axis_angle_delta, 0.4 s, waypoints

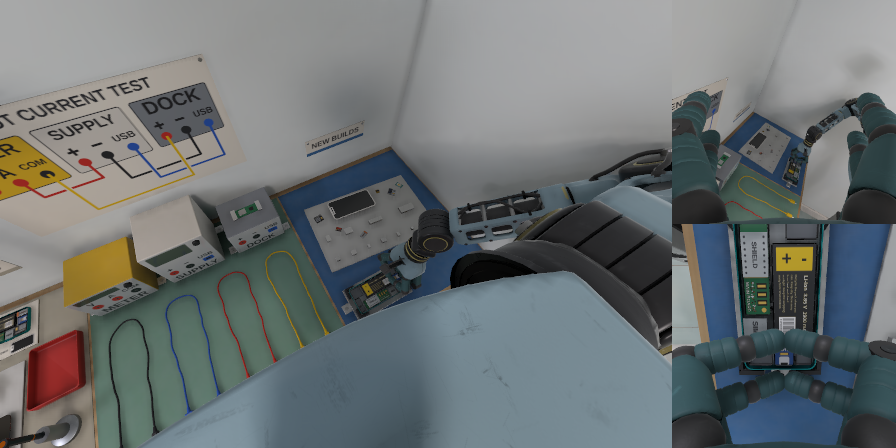R 231 -270 52, 0 24 -97, 100 0 0, 0, tips 19 -6 108, 19 7 108, -19 7 108, -19 -7 108. L 427 312 652, 25 -96 -7, -88 -26 40, 112, tips 19 66 131, 19 -66 131, -19 -66 131, -19 66 131. Base. Head -28 60. Camera 111 -31 719, 44 -24 -87, -48 -88 0

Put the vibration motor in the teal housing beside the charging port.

right position: 1.1 0.0 1.1; rotation: 0.66 0.22 0.72 2.1; gripper: 0.2; thumb: 0.0 -0.5 0.0; index: 0.0 0.4 0.0; middle: 0.0 0.4 0.1; ring: 0.0 -0.4 0.0
left position: 0.0 0.0 0.0; rotation: 0.18 -0.96 -0.23 0.1
